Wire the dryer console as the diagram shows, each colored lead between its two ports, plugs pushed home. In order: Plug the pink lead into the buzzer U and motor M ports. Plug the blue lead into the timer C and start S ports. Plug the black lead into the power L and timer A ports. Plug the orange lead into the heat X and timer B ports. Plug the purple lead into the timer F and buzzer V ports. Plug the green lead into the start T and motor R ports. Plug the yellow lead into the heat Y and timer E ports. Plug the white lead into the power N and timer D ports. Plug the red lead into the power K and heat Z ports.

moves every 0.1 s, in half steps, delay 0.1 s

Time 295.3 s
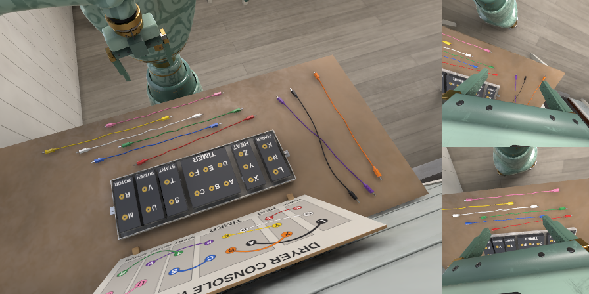C568 R445611350500600500590500544110e374550336 L523590397499600499590501543110e555556459

hold
B502499498
B506497493
R500500498 B512495486
L499500496 B517492480
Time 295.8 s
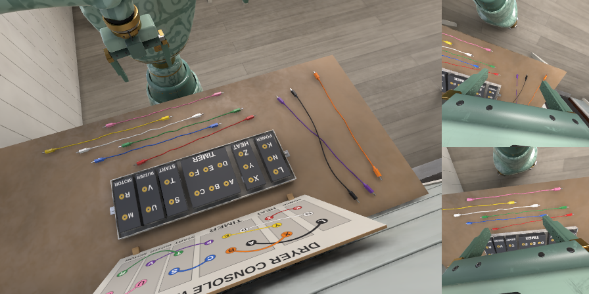C568 R444610348500600500590500543110e373550335 L522590394499600499591501542110e555556456

B520490476
B521490475
B520491477
B518492479
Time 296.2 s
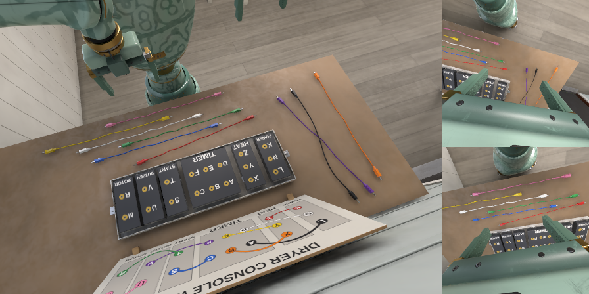C568 R436611336500600501593500536110e365550330 L518590376499600499594501535110e555556438

B513494485
B507497492
hold
hold
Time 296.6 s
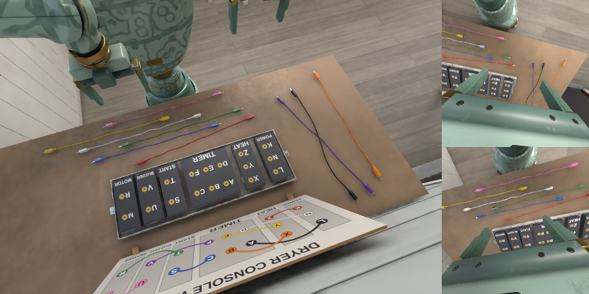C568 R432611330500600501595500532110e360550326 L515590367499600499595501532110e555556425

hold
hold
hold
hold
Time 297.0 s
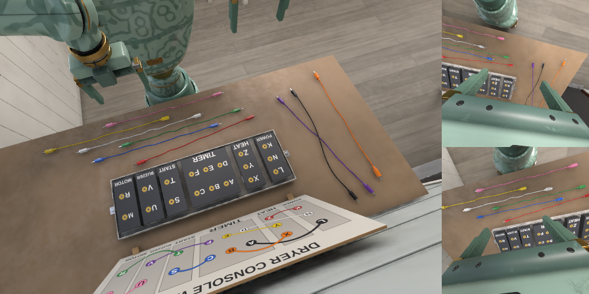C568 R432611331500600501595500532110e360550326 L515590367499600499595501532110e555556425

hold
R497516507518516490495 L495506497499502496495
R497534513537534480487 L492512489499506494487
R497544515552550475500 L486516481498510492500
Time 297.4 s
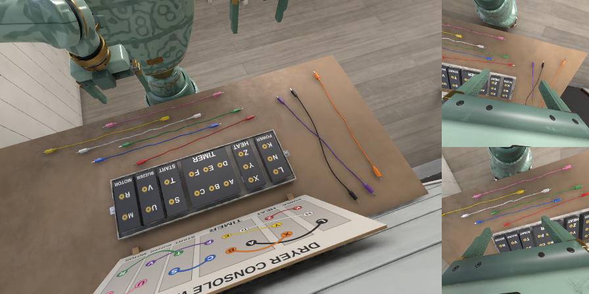C568 R432613332505599510597493524097e358553325 L515592367501600499595499531097e555556424

R501542516563562470492 L481520479496514491492
R505532513566570472500 L480522482496516491500
R506520507564572474492 L480522482498516490492
R506512499564574476500 L480522482498516492500
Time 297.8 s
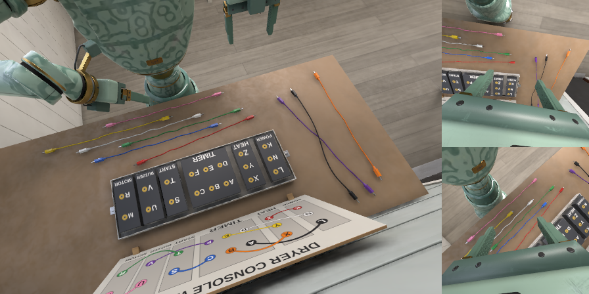C568 R433621335542579545588475461081e339580325 L510597361509600496598492519081e553557417

R505504487565574480492 L478522482498516492492
R505496476566574484500e440550537 L476520485500518492500
R506492468567574486493 L474520485501520494493
R502490459567574486500 L474520485501520494500
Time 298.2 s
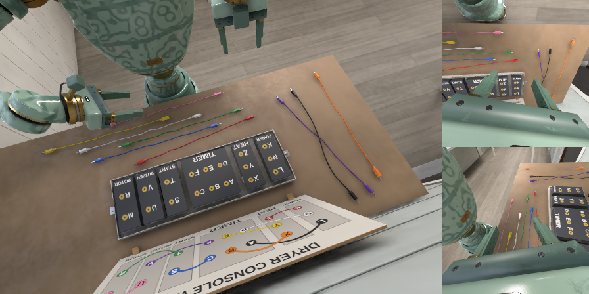C568 R434621330577548542548500412066e325592333 L505602357514599495599486505066e551557409

R496488454567574488492 L474520485503520493492
R493488448567570490500 L473518487505520493500
R490488445572570491492 L475518489507520492492
R488490443574568491500 L478518490507522492500
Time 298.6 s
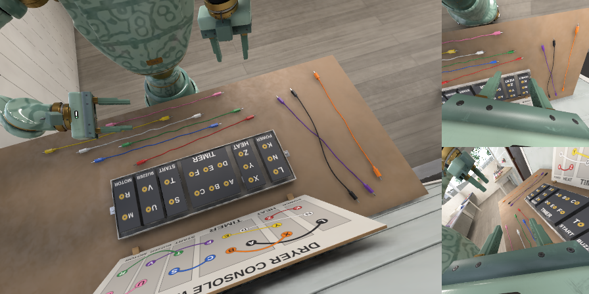C568 R433619318595527513499548412050e315596341 L499606354519598496598481489050e547558400

R486492446574566491492 L478518490507522492492
R488494451572562491500 L480514492509520492500
R489496455574562491492 L482514494511518492492
R488500464576560490500e508418482 L484512493511518494500
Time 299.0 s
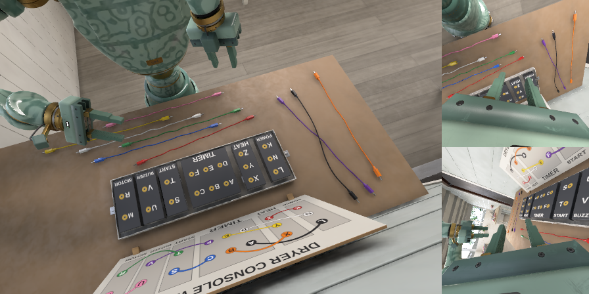C568 R431618307595523479470587461034e312587342 L495610352525597499593476473034e542558392

R488508470576558492492e518426480 L487512495511518492492
R488520480578558500500e526432478 L487510495512516491500
R486528491578560504500e532434477 L489508494512516491500
R480536502574560513500 L491508494512516489500
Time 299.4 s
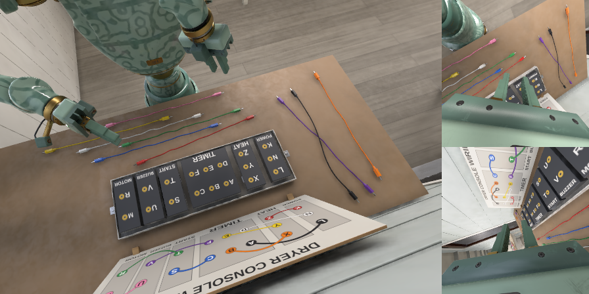C568 R428621302583537459469593521026e315576339 L492612351530595504588474460026e538558387

R472540514568558520500 L494508493512516489500
R461540520561558528500e537470482 L494504493512516489500
R450538527553558538500e537480480 L494504493514516487500e469482478
R437530530544552546500e545456482 L492504489512516487500
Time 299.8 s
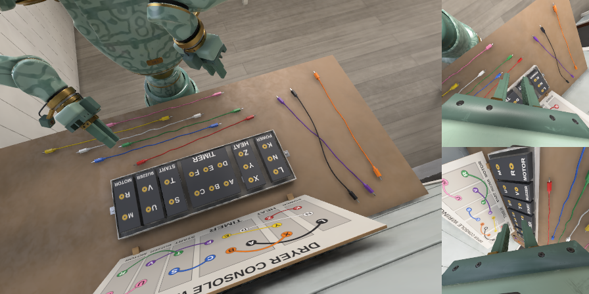C568 R419631306547576455480559578026e325563334 L490614349540591510578471445026e530555380

R424516526535550550500e550448485 L494504489512516489500e465486481
R417500522526548556500e553444491 L494508491510518490500e467486480
R410482517519544561500e558442494 L490508490508520490500e469492480
R408464511513538563500e557440500 L484512491509520492500
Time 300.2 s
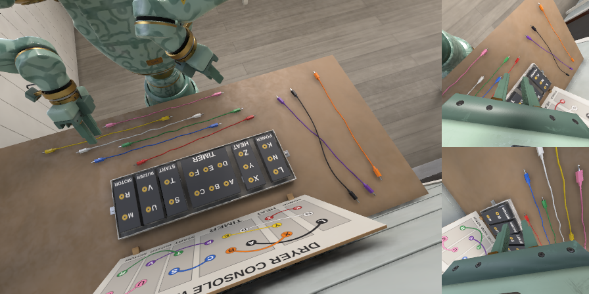C568 R402632310503593462490538592026e332554332 L489615347548587511569470434026e525553377

R413448506509534563500e560440504 L481516490507520494500
R433446502507526552500e551448508 L484514491505518495500
R459454498504516536500e536466507 L487510495504514497500e483502489
R479472498502508520500e521484502 L492506500
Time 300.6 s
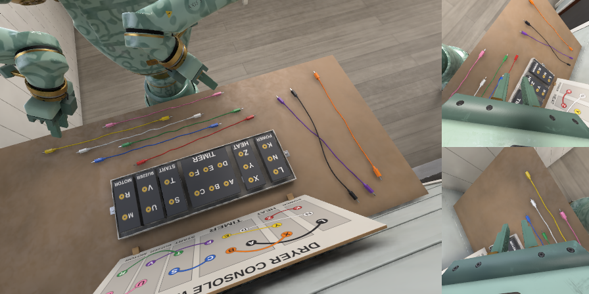C568 R384620311455585473498530595026e344541334 L485619344554584508557471423026e518555372

L496500501
hold
hold
hold
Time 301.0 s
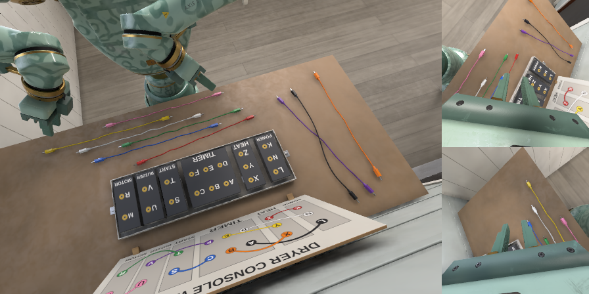C568 R384619311452584474498529596026e345540334 L485619344554584508556471423026e518555372

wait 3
L500500500
R500508500e506500501 L500508500e490482502
R500524500e513504503 L500524500e477468505
R500540500e517514503 L500538500e472476504
R500550500e518522498 L502548500e471490500
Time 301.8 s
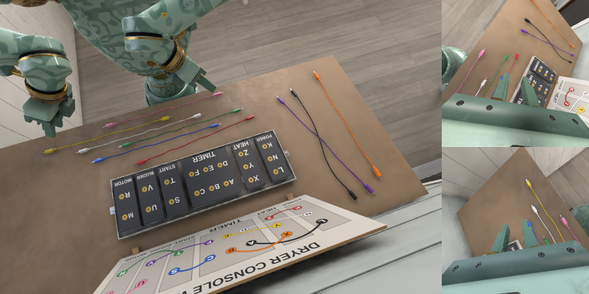C568 R384622311452584474498529596026e347541334 L485622344554584508556471423026e515551372

R502550500e518522496 L502550500e473498498
R500542502e516520499 L500542502e479506496
R498538502e515520501 L498536502e481508498
R500530502e513514505 L498528502e480504502
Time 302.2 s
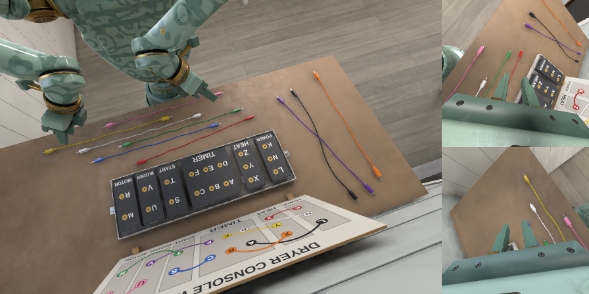C568 R384633310452584474498529596026e351545333 L485633344554584507556471423026e510551371

R500514502e511504512 L498516502e481496508
Re506496511 L500502502e488492509
hold
hold
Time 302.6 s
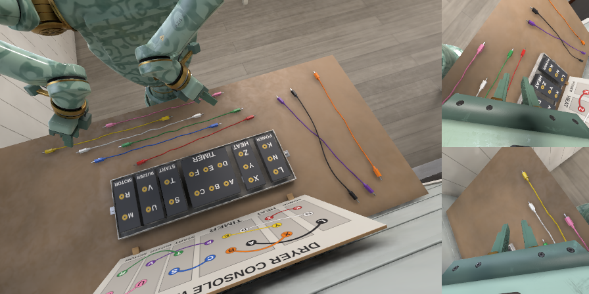C568 R384637310452584473498529596026e353546335 L485637344554584507556471423026e506550373

hold
hold
R505518525520488506500e493528477 L503518526517508511500
R508536549541478512500e488562453 L506534550533518520500
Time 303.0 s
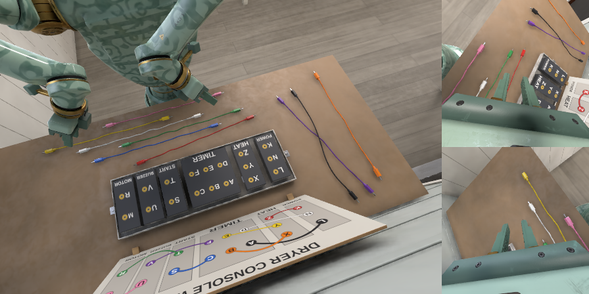C568 R384637311452584475497527596026e352549333 L485637345553584508556473422026e508552373

R512542555548476516500e505572448 L512542555539522522500
R512542555545476519500e536556458 L512542555543520520500
R511546561544478525500e566544464 L509546561546520515500
R511550561541480530500e589548467 L509550561547520510500
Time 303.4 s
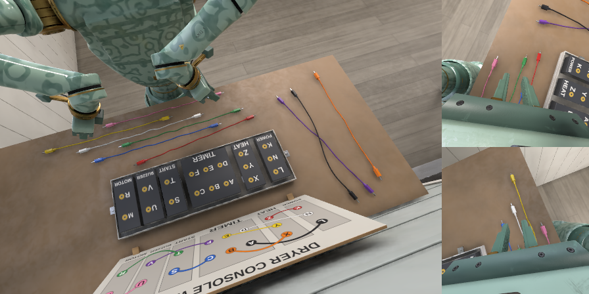C568 R386647324443582495478491597026e360562323 L487647357542586528544507410026e518563371

R511564563538480535500 L511564561548520506500
R510572557530482535500 L512570557546518503500
R507548535517488521500 L507544535527510501500
R503516514506496507500 L501514512508504500500
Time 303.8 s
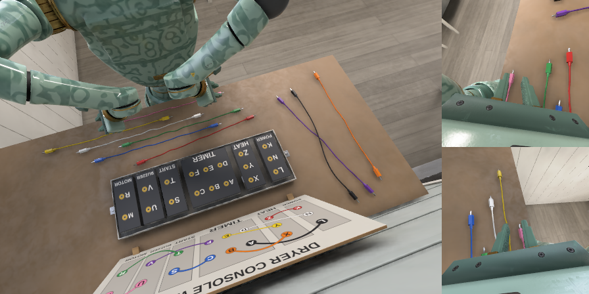C568 R388661336424565505471460587026e381575319 L490661369544575550530540413026e518576364

hold
R498498500
hold
hold
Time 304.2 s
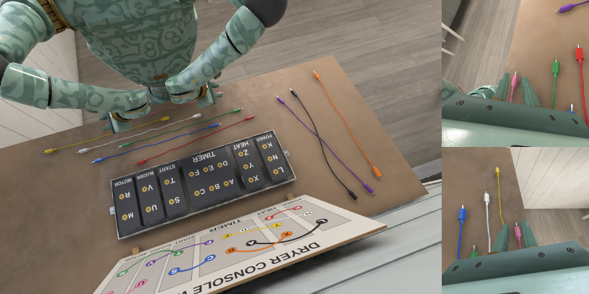C568 R388661337423564505471459586026e381575319 L489661370545574550529540413026e518576364

hold
hold
L500500502
R499504504489500494500 L499504504489500496500
R498514511470500486500 L498514511468500492500
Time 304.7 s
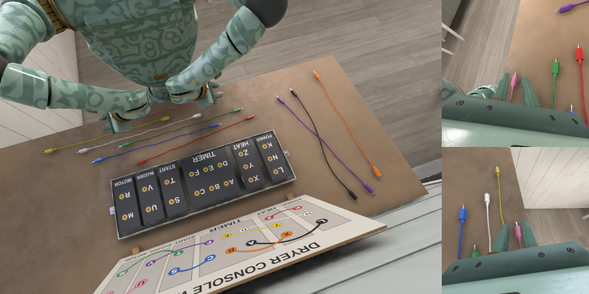C568 R388662337424565503470462588026e381575319 L489662370546575547530537412026e518576364

R497520517455500481500 L497520515452500488500
R498522519450500484500 L497522515450500484500
R499526513461500490500 L496526511462500485500
R499532506480500494500e529526500 L497532507480500492500
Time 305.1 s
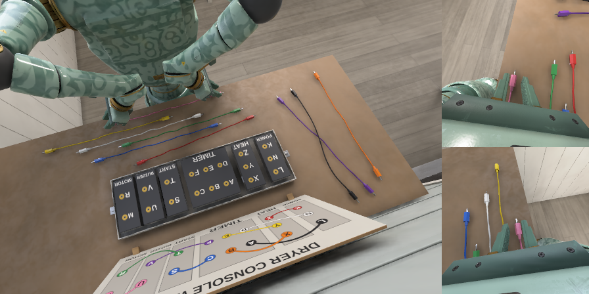C568 R388667340432571479467497594026e388573321 L489667373554581521532502405026e512573362

R500528502 L498526502
L500512500
R500502502500500500500
hold
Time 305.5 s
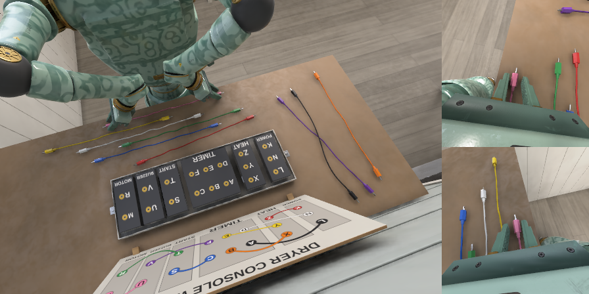C568 R388671340433571478467499595026e390577320 L489671373555581519532500405026e511576361

L498500500
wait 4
R498502500 L500502502
hold
R500502502 L500502500
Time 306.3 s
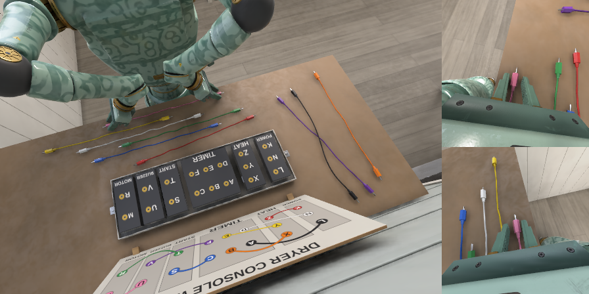C568 R388671340433571478467499595026e390577320 L489671373555581519532500405026e511576361

hold
hold
hold
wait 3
R500502500500500500474 L500502502498500500474
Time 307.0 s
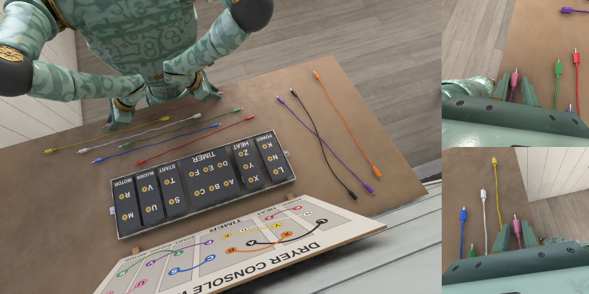C568 R388671340433571477467499595026e390577320 L489671373555581519532500405026e510576361

hold
hold
hold
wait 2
R500502500
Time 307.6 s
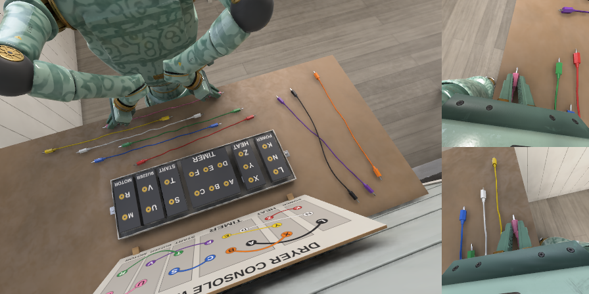C568 R388671340433570477467499595012e390577320 L488671373555581518532499405013e510576361

hold
L502502498500500500500
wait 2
R503472485503514487500 L492472479495490513500
R507442466506528472500 L479442457491478524500
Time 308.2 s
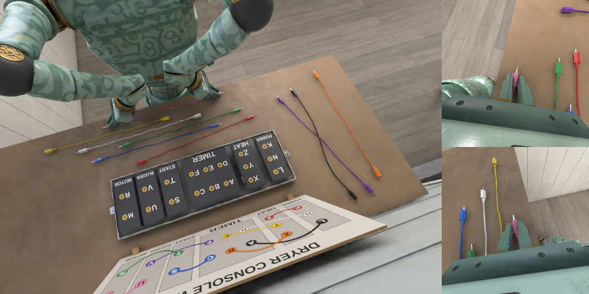C568 R388669339435573481471500596012e386574320 L488669371551584519535499406013e513574363

R509426453507538464500 L467430442486470532500e570462553
R508426443506544460500 L460430429481466537500e568474553
R513438436501546457500e351490521 L458440417477466538500
R514448432497546458500e372516521 L457450411475466536500
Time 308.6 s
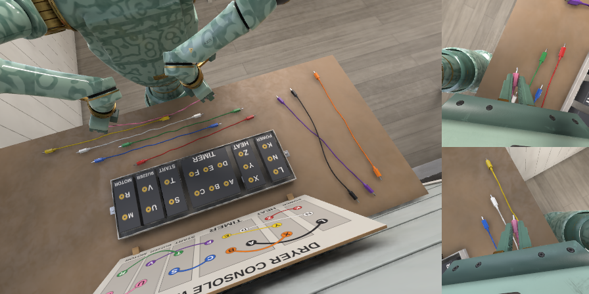C568 R391653327457590502503500600012e353565323 L480653356523596515557500418013e526567373

R511456428493546458500e399522523 L455456411473464534500
R513456426489546457500 L454458408470464533500
R515456425485544458500 L452460406468466531500
R516460423484544461500 L451462402465466530500
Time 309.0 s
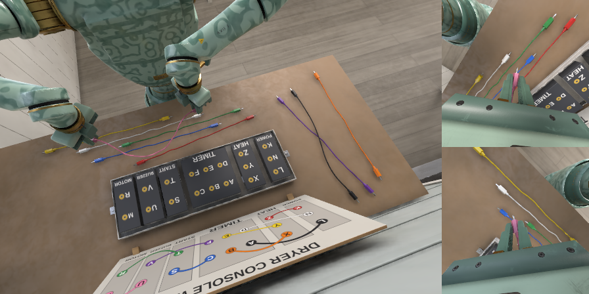C568 R394644310490599504537500593012e333569329 L470644335496600497577501436013e530568376

R519464416480540461500 L448466390463470526500
R522470412476534462500 L447472384462474524500
R523480407474526465500 L446478379462480522500
R526488409475518470500 L448488380463486520500
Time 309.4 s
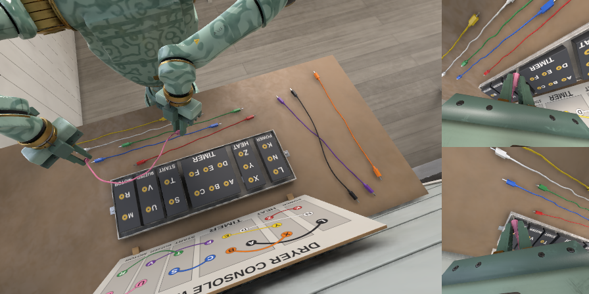C568 R399637291518598487561499580012e325574331 L459637310482593468588501452013e525571371

R530498408478510474500e506520489 L448496380467492517500e459536460
R534506407479504476500 L450504378468496515500e450540457
R538514408476502474500 L447512376468498515500
R544524417476500472500 L445522383466500515500
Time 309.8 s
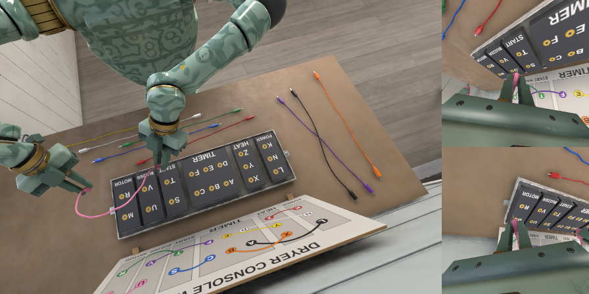C568 R406638270535589471565499576012e328580328 L448637283473580447590501456013e515580361

R562544434473500471500 L443544394463500518500
R572564454471500471500 L447564413461500518500
R556564476477498476500 L463564449470502514500
R529548494487498486500 L480550482483502508500
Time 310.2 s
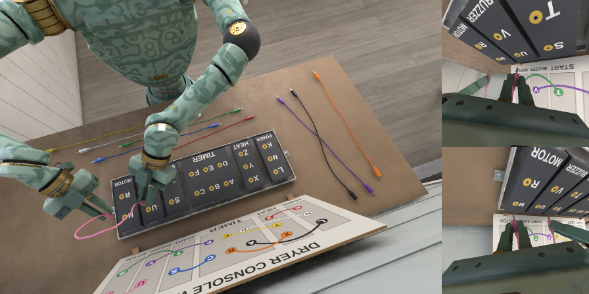C568 R419650258551574456565500576012e332591323 L438649264465562430590501456013e505598355

R511526506494498493500 L490528500491500504500
hold
R503502504
hold
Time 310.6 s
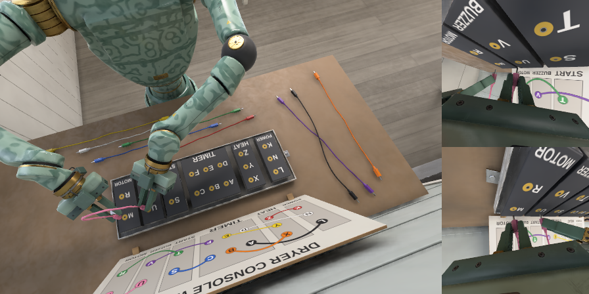C568 R420653259554571455564500576012e332594323 L437652264464558427590501456013e505603356

hold
hold
hold
hold
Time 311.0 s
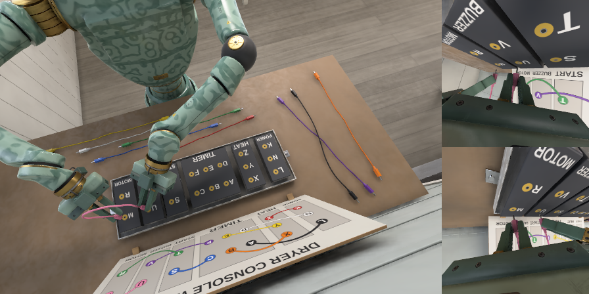C568 R420653259554571455564500577012e333594323 L437652264464558427590501456013e505603356

hold
R500498502
Re502492500
hold
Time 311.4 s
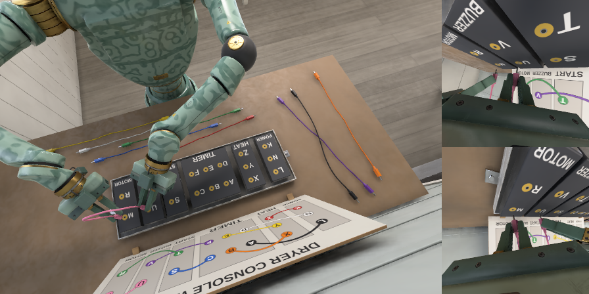C568 R420653259554571455564500577012e333593323 L437652264464558427590501456013e505603355

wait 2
R498498502
R498504502 L500502500
R499514504 L502510498
R501522504 L502518498
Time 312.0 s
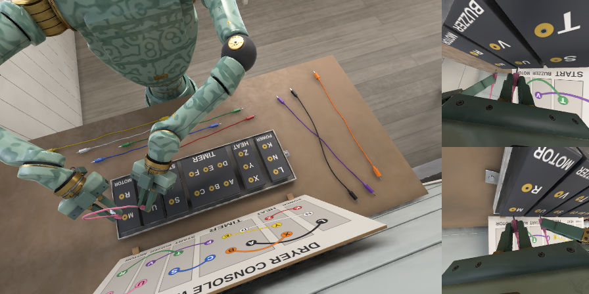C568 R420654259554571455564500577012e333593323 L437653263464558427590501456013e505603355

R500522502 L500520500e494506499
R500516502 L500516502e494504499
R498510502500500502500 L500510502e498504500
L500506502502500500500e498502498
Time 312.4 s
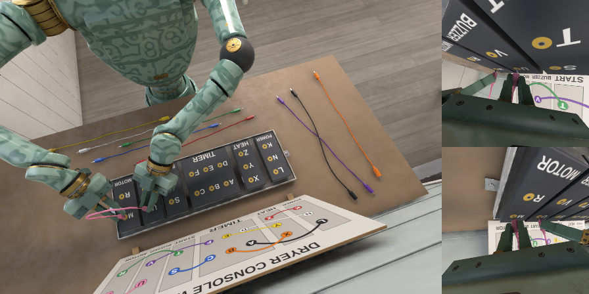C568 R420658259554570454564500577012e333595322 L437656263463558427590501456013e504605355

hold
hold
L500500502
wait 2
R498506502 L500508502
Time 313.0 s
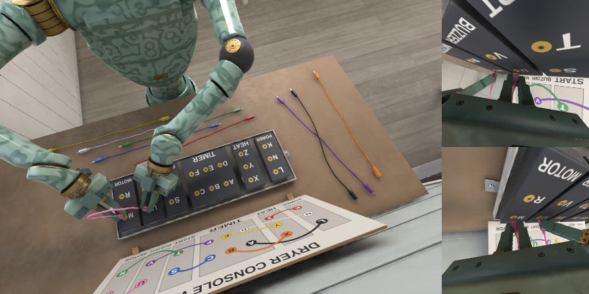C568 R420658259554571454564500577012e334595322 L437657263463558427590501456013e503605355

R498510502 L500518502
R498512502 L500524500
R498512502 L500528500504500497500
R498512502 L500524500
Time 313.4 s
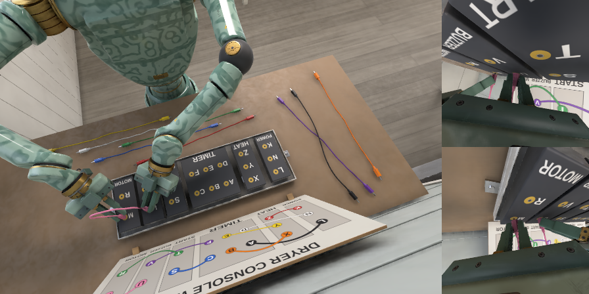C568 R420659259554570454564501576012e334596322 L437659263463557427590501456013e503607356

hold
hold
R498514502 L500522500
R498522502505500503500 L500514500
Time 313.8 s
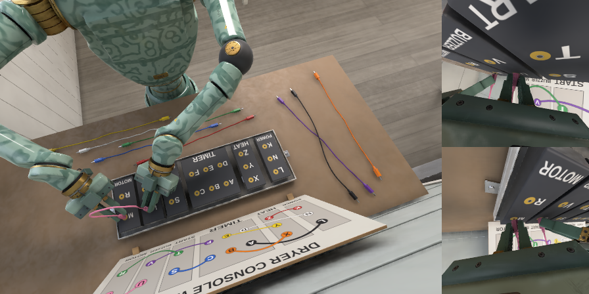C568 R420659259554570453565501576012e334596322 L437659263463557426590501456013e503607356

R498530502 L500504502504500499500
R498526502 L500502502
R498522502
hold
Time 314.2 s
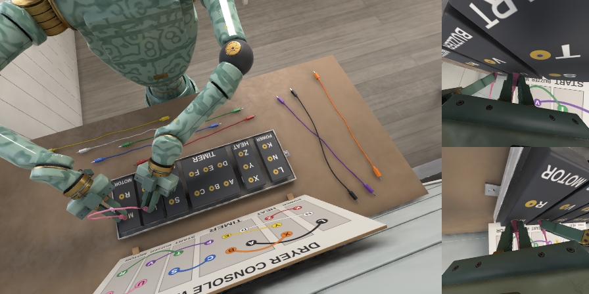C568 R420660259554570454565500576012e334597322 L437659263463557427590501456013e503607355

hold
hold
R498510502 L500500500
R498498502503500504500
R499496504
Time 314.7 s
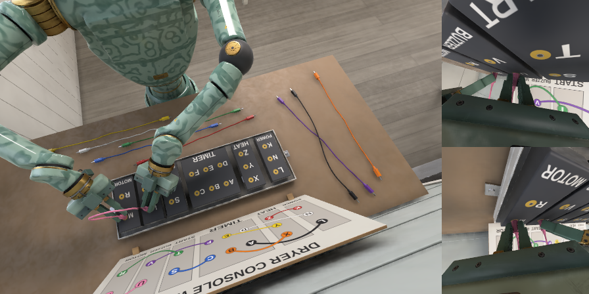C568 R420660259554571454565500576012e334596322 L437659263463558427590501456013e503606356

hold
hold
hold
hold
R499496504500500500512 L500500502500500498512
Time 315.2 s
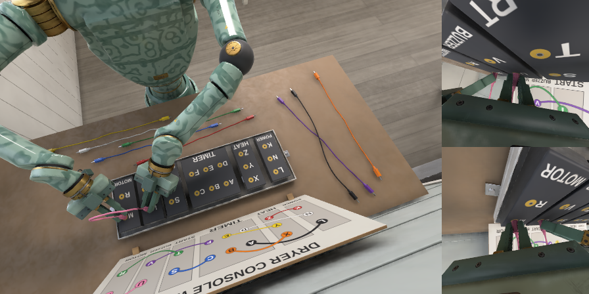C568 R420660259553571454565500576012e334596322 L437659263463558427590501456013e503606356

hold
hold
hold
R500500500
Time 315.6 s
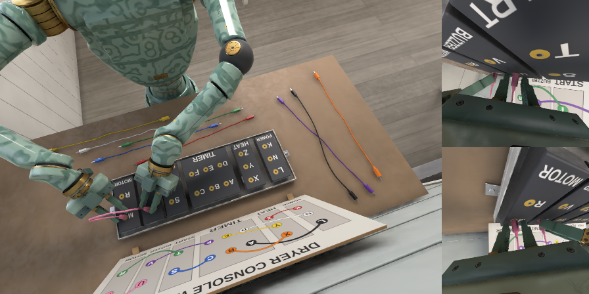C568 R420660259553571454565500576024e333596322 L437659263464558427590501456025e503606355

hold
hold
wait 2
R490474510 L507476513502500500500
R477446519503498505500 L516450529505500497500
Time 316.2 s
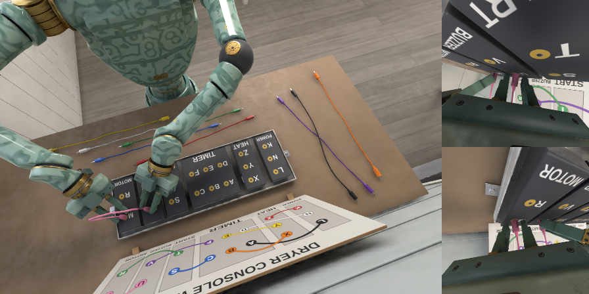C568 R420660260553571454565500576024e332595323 L437658264464559428590501455025e505605356

R459426537508496521500 L527430551517498484500
R444422555514492538500 L537426570533498471500
R440438564517488550500e493426516 L547442586543500460500
R445458567518486556500 L555460597545502454500
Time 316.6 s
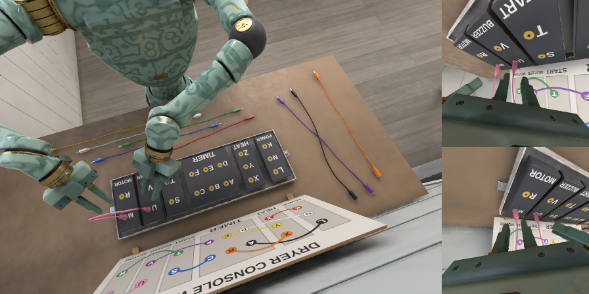C568 R412645267543581460562506578024e327586326 L443645273472571435590496456025e510590357

R455478567515484560500 L560480602545504450500
R461494566511482561500 L563492603544506448500
R463502565507480562500 L565500603542508446500e477442515
R463504565503478561500 L565502603539512445500e470446512
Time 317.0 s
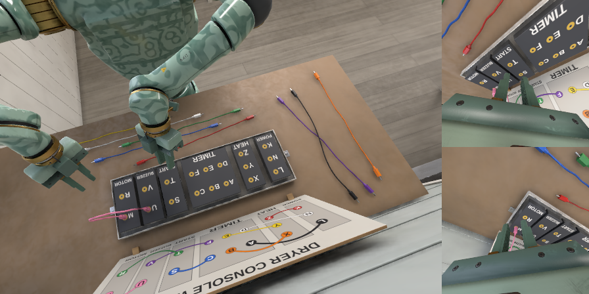C568 R401640281509595471546522586024e332573328 L455640295500593463584480450025e509572361

R463506565501476561500e551466491 L565502605537514443500e464450512
R466508562498476560500e555476488 L563504603535514444500
R466520562496474558500e562484485 L564516601533516444500
R466536562494472559500e571496479 L564532599531520444500
